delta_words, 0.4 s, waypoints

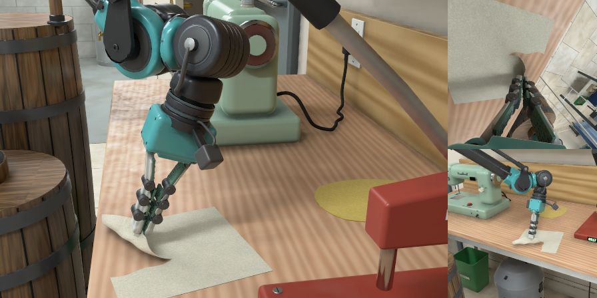R -109 348 636, -37 93 -2, -87 -36 -33, 2. Camera 392, 0 36 93, 100 0 0

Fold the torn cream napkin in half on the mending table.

R right 26 up 3 away 13 tipnear 6 cw 15 tipleft 2 open 3
